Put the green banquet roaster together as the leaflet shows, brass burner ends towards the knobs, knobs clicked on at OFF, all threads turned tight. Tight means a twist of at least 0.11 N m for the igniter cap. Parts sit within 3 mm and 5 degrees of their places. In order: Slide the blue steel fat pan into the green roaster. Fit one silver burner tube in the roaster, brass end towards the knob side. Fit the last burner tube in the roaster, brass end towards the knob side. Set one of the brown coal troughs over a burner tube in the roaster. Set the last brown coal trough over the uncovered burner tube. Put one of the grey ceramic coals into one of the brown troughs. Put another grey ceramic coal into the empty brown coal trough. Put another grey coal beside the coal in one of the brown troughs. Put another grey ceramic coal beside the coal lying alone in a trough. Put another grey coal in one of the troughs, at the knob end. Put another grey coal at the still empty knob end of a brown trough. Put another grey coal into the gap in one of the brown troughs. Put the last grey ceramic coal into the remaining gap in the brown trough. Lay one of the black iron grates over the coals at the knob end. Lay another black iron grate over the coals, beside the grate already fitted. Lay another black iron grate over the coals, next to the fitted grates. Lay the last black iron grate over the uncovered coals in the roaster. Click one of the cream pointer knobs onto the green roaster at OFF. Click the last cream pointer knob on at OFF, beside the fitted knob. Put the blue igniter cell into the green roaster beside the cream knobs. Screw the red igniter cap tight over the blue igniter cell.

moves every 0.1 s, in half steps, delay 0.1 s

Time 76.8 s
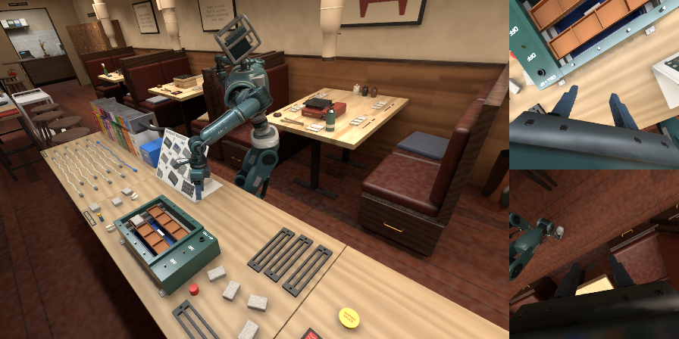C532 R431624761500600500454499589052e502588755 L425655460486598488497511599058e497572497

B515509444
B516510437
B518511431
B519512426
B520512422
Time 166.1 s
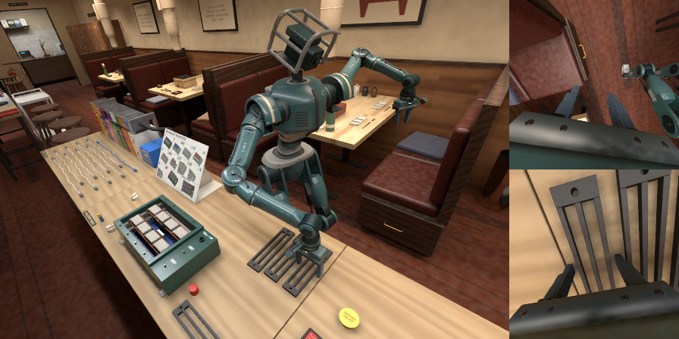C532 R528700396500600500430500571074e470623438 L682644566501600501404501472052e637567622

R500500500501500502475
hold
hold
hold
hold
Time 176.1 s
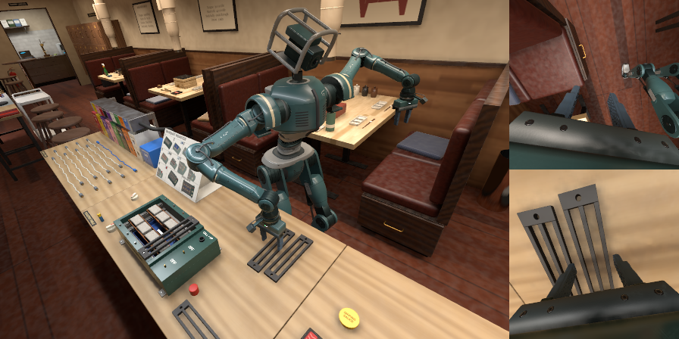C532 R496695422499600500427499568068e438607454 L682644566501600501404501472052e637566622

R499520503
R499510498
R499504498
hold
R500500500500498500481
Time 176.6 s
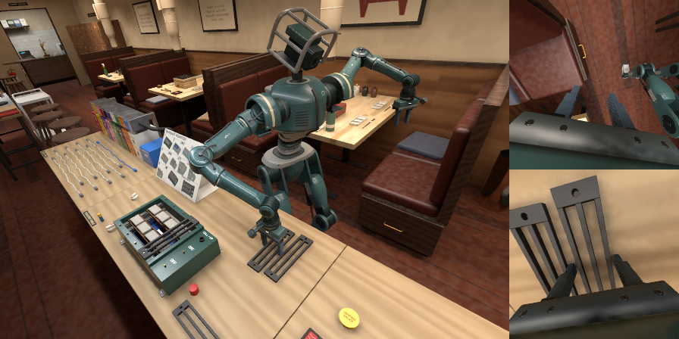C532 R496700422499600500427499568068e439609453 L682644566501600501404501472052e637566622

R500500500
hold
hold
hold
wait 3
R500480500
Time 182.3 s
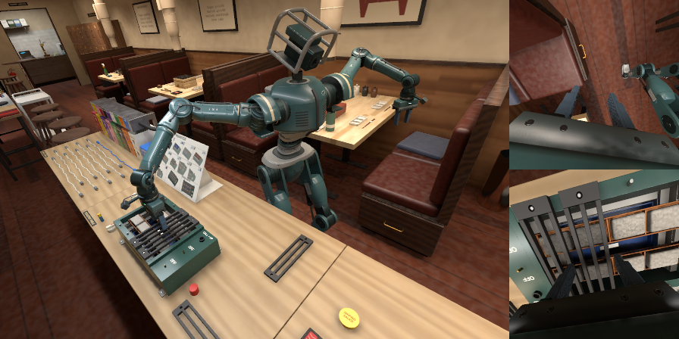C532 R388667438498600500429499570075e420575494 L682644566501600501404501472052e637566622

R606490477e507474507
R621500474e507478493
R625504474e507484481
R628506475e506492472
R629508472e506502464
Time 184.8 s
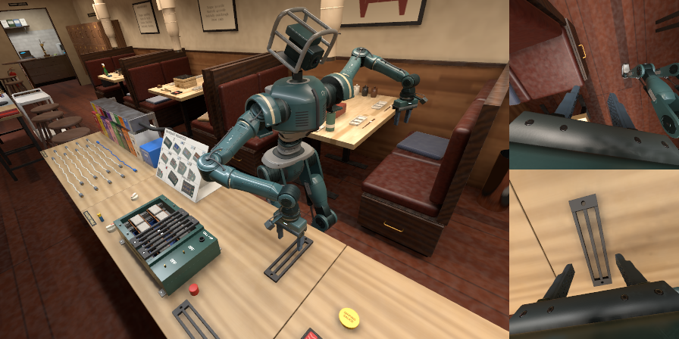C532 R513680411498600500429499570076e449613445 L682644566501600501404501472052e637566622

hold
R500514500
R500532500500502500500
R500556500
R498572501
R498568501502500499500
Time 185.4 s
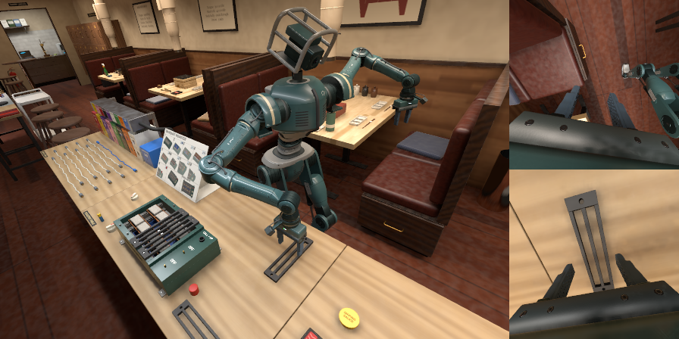C532 R513689411498600500430499571076e450615446 L682644566501600501404501472052e637566622

R499552498
R500534500
R500518500
R500508500
R500504500
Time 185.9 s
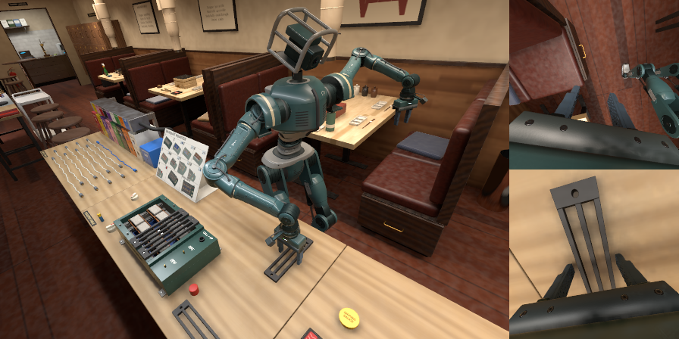C532 R512700411499600500430499571076e452620446 L682644566501600501404501472052e637566622

hold
hold
R500500500500500500473
hold
hold
hold
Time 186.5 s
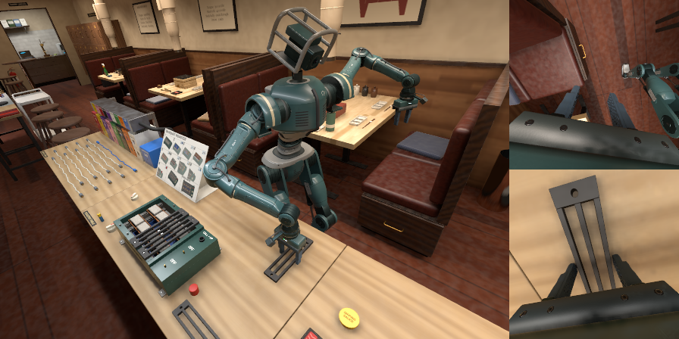C532 R512700411499600500430499571061e452620446 L682644566501600501404501472052e637566622

R502500499
hold
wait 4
R498482501
R492464503
R465444508
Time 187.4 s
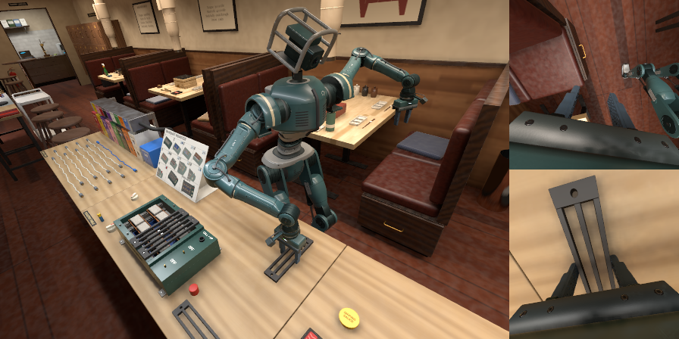C532 R512699411499600501429498571058e452620446 L682644566501600501404501472052e637566622

R433432518
R408434527
R392442532
R385448534
R385448534
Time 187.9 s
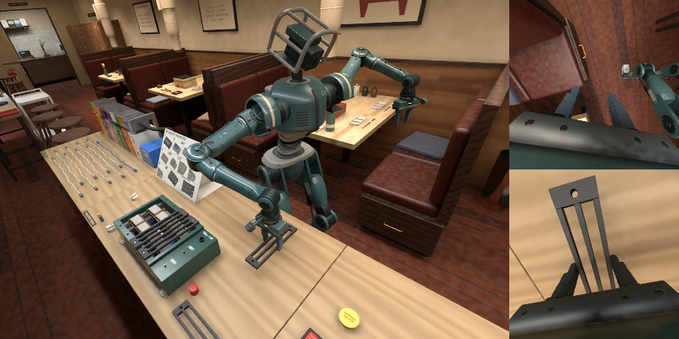C532 R494684416499600500429499571058e436603455 L682644566501600501404501472052e637566622

R385450534
R384450532e465404581
R382456534
R380462535
R377470534
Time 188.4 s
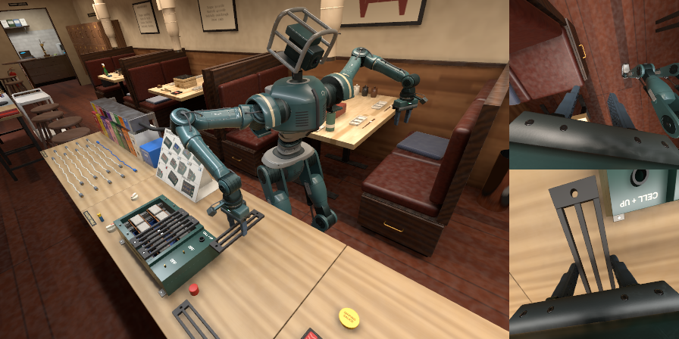C532 R463672425499600500429499571058e425577475 L682644566501600501404501472052e637566622

R377476534
R377482534
R376486535e498480553
R376492535e495496548
R377494537e493504542
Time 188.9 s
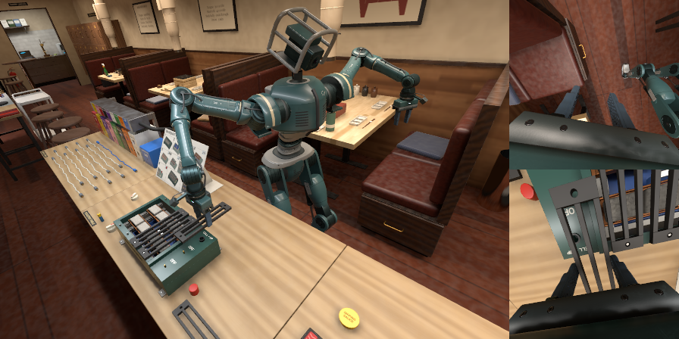C532 R430666435499600501429499571058e424564492 L682644566501600501404501472052e637566622

R377496537e492510533
R376496535e491518527
R376496535
R378496536
R391496533
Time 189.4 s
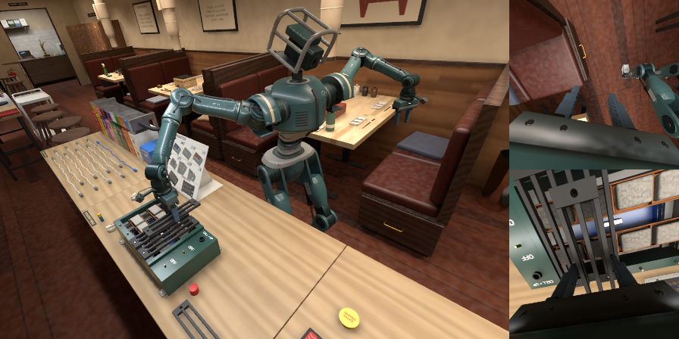C532 R396666445500600501430499571058e421569501 L682644566501600501404501472052e637566622

R405496526499498503500
R435496517
R462496512
R483496506
R492496503
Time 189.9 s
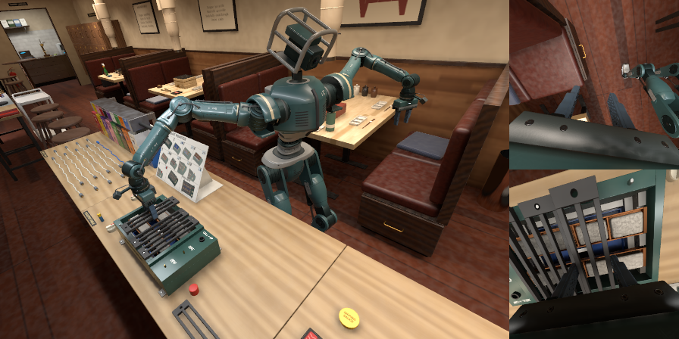C532 R375666451499600501429499570058e419576500 L682644566501600501404501472052e637566622

hold
hold
R500494500
hold
hold
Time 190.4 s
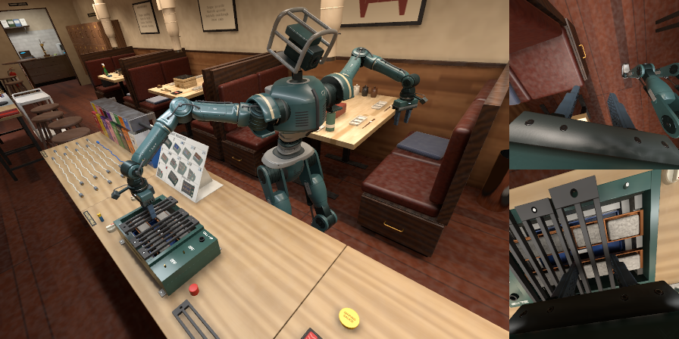C532 R373666452499600501429498570058e419576500 L682644566501600501404501472052e637566622

R500496500
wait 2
R502508499
R502522499499502498500
R502528499
R500524500
R500518500e498514497
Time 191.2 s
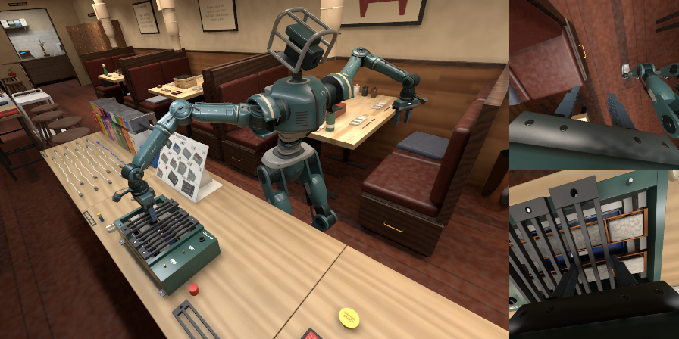C532 R373670451500600500430499571058e419579499 L682644566501600501404501472052e637566622

R500510500e497512499
R500504500e498506497
Re500500500
hold
hold
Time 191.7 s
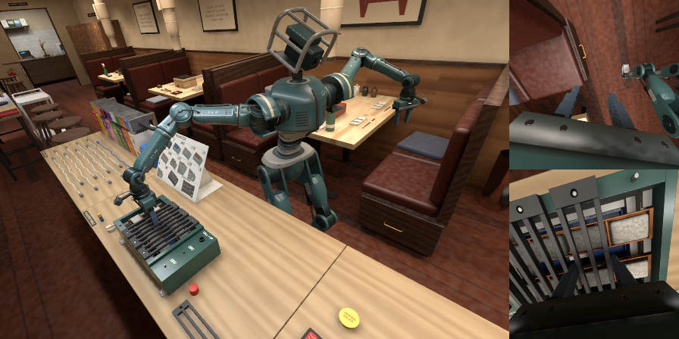C532 R373674451499600501430499571058e418581498 L682644566501600501404501472052e637566622

R500496500500500500500
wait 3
R500500500500500500510
R503502501500500500507
hold
hold
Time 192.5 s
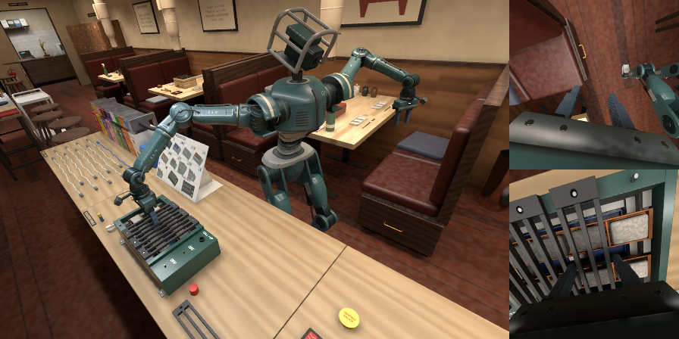C532 R373674451499600501430499571068e418581498 L682644566501600501404501472052e637566622

hold
hold
hold
hold
hold
R500482500
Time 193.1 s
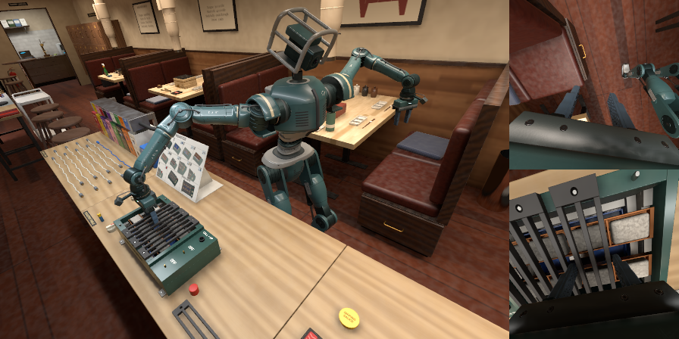C532 R374674451499600501430499571065e418581498 L682644566501600501404501472052e637566622

R501464497500498500511
R503452489500484500500
R505452474500466500500
R509464450502440499500
R512478432502418499500
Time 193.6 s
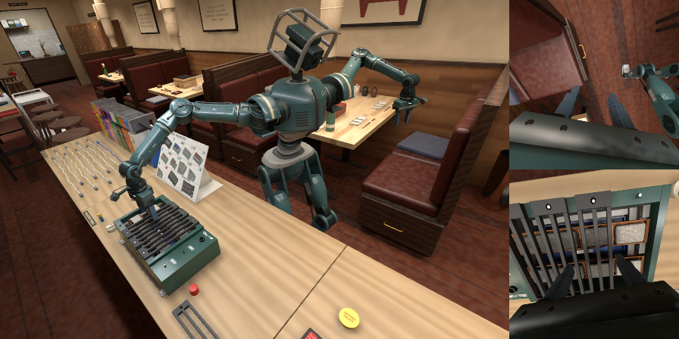C532 R374664447499600501418499557076e419577499 L682644566501600501404501472052e637566622

R512488422500406500500
R511490420500404500500
R512490424500408500500
R512492429499416498500
R508496448500436500500
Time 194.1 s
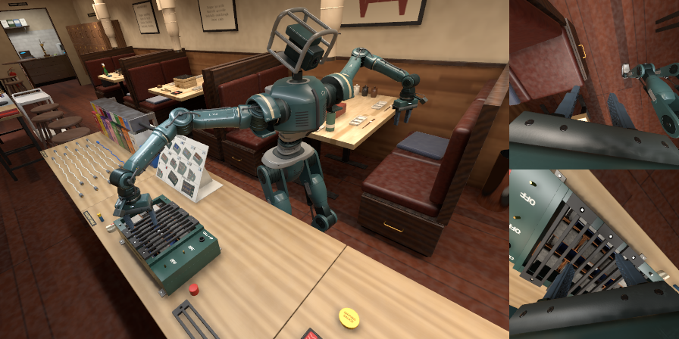C532 R377660427499600501403499476076e420583485 L682644566501600501404501472052e637566622

R505498466500458500500
R503498482498478501500
R502498492498490501500
R501500497500496500500
R500500500
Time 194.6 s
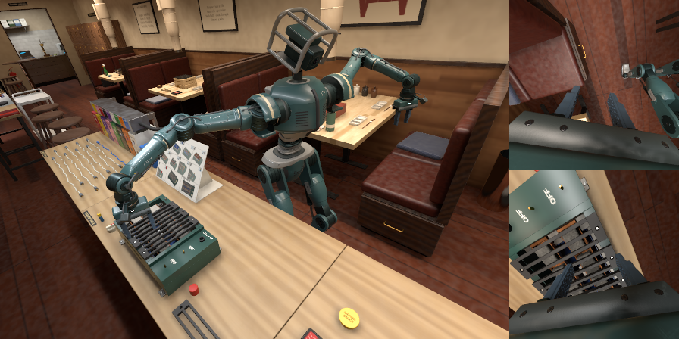C532 R379660420499600500414499450076e422586478 L682644566501600501404501472052e637566622

hold
hold
B501500501
B508499508
B522498520
B537497533
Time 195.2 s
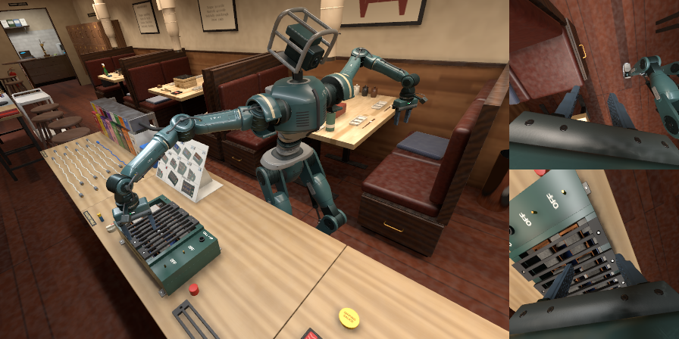C532 R381659416499600500414499448076e423586476 L682644567501600500404501471052e637566622

B549497543
B555497550
B557497551
B553497548
B544497540
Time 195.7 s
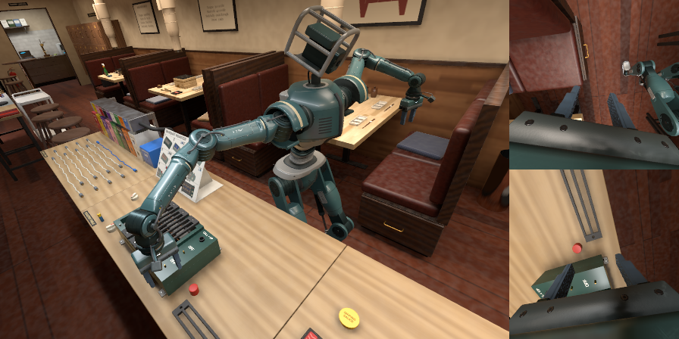C532 R419660367499600501424500435076e448586437 L690644567501600501411501455052e636566614

B532498529
B516499515
hold
hold
hold
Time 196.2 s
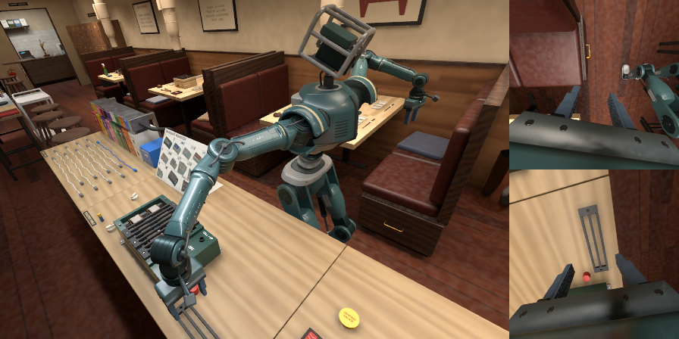C532 R438660349499600501429499429076e465586416 L694644568500600501414501448052e636566610

hold
hold
hold
hold
R500506500 L500506500
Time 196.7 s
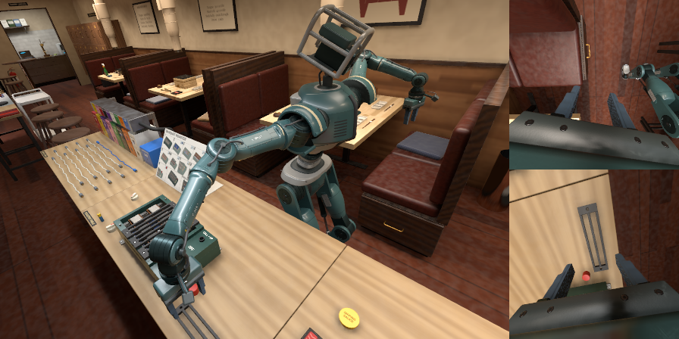C532 R438660349499600500429499429076e465586416 L693644568500600501414501448052e636566610

R500518500e500518500 L500518500e500518500
R500534500e500536500 L500534500e500536500
R500546500e500544500 L500546500e500544500
R500550500e501544497 L500550500e502544499
R500550500e501546497 L500550500e502544499
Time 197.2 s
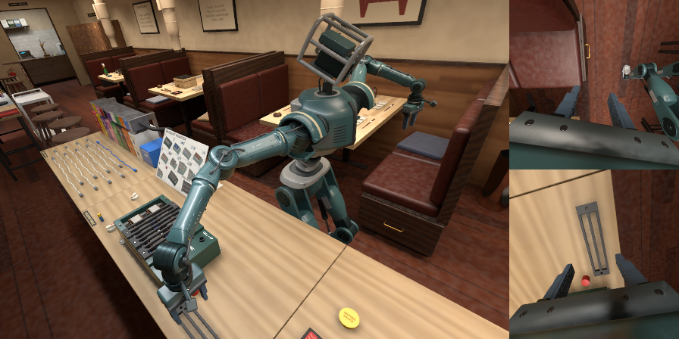C532 R438668349499600500429500429076e465592416 L693652568500600501414501448052e636573610

R500546500e500546500 L500546500e500544500
R500542500e500544500 L500542500e500544500
R500536500e499542503 L500536500e498544501
R500524500e498534504 L500524500e497536502
L500510500e497520502
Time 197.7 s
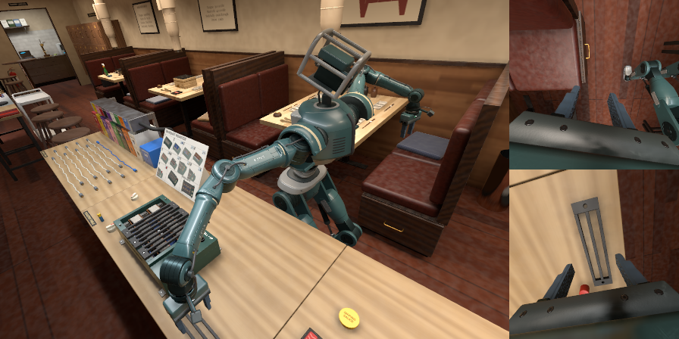C532 R438679349499600500429499429076e465604416 L693664568500600501414501448052e636585610

R498502501 Le500504500
hold
hold
hold
R498514501
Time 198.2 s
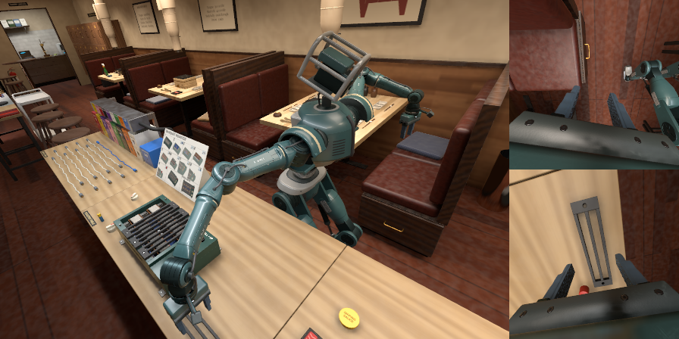C532 R438680349499600500429499429076e465606416 L693664568500600501414501448052e636587610

R496532500
R494558501
R494574501
R496570500
R497552499
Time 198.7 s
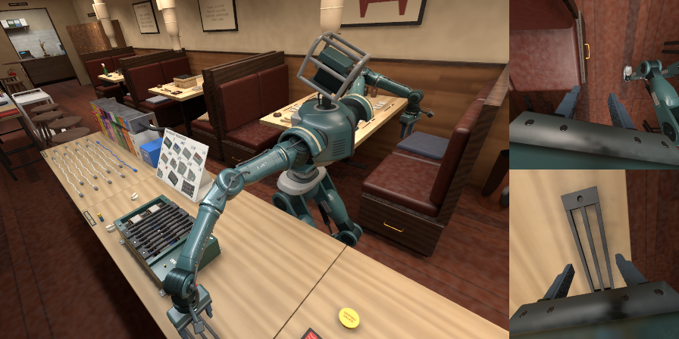C532 R436693350499600501429500429076e467610413 L693664568500600501414501448052e636587610

R500532500
R500518500
R498510501
R500506500
hold
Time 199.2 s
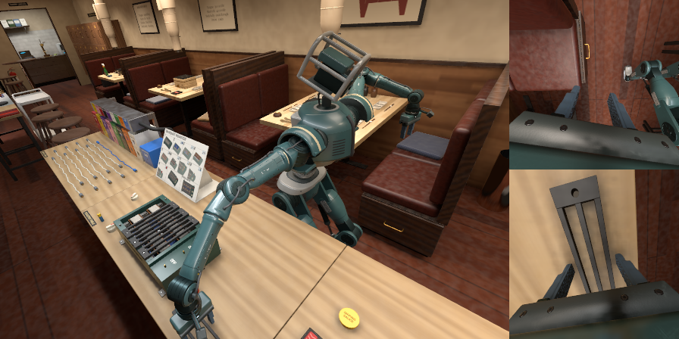C532 R436700350499600500429500429076e471614408 L693664568500600501414501448052e636587610

hold
R500500500500500500473
hold
hold
hold
hold
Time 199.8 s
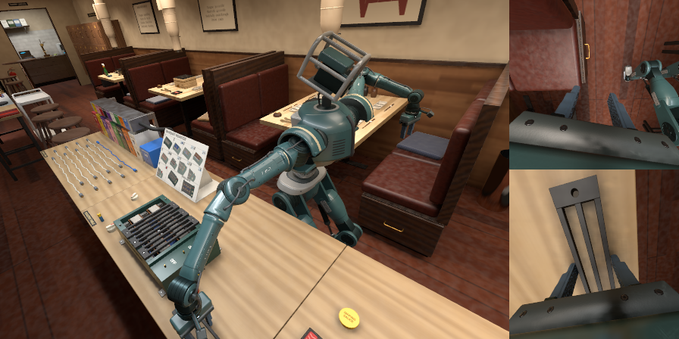C532 R436700349499600500429500429058e471614408 L693664568500600501414501448052e636587610

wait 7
R498500501
hold
hold
R499482503
R503462501500502500500
R514438496499506498500
R532422492499510498500
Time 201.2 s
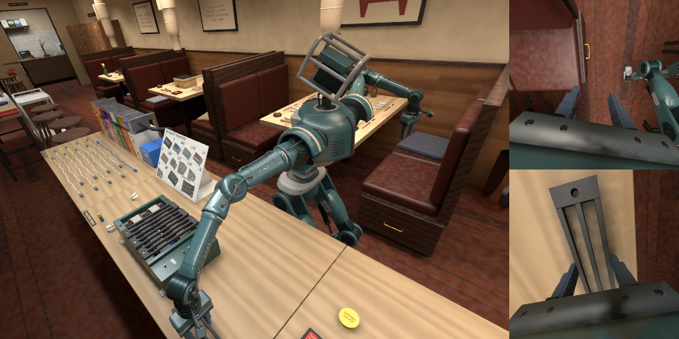C532 R436697350499600501429500430058e469612411 L693664568500600501414501448052e636587610

R559422485500518500500
R585434478500526500500
R609458470499532498500e499488503
R621478467499536498500e507506489
R627492466499538498500
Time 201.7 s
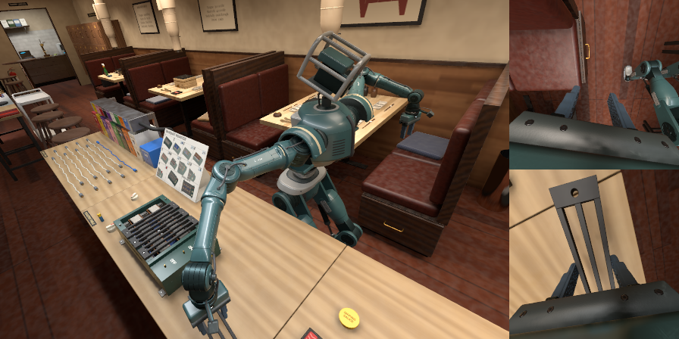C532 R454680345499600501417499445058e465605416 L693664568500600501414501448052e636587610

R627496466500540500500
R626496468500540500500
R626496468499538498500
R624496468499538498500
R625496467499538498500
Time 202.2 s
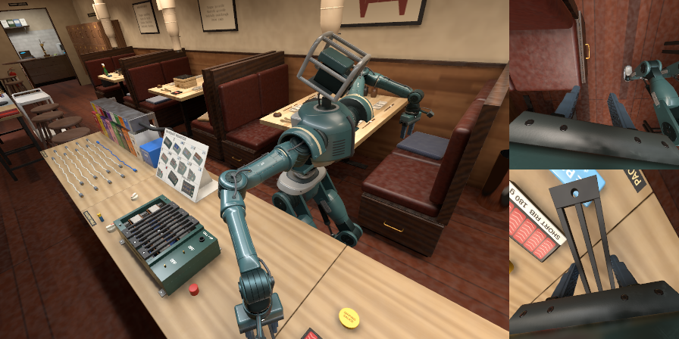C532 R488680336499600501402499478058e472610407 L693664568500600501414501448052e636587610

R625496467498538501500
R624496468498538501500
R619496468499538498500
R610496472499534498500
R582496480500524500500e563514468
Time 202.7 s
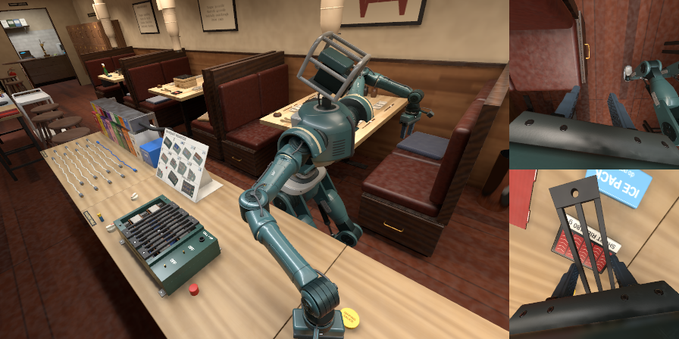C532 R521680327499600500401499514058e489620394 L693664568500600501414501448052e636587610

R554496488500516500500e542504481
R526496493500510500500e522498491
R514498496
hold
hold
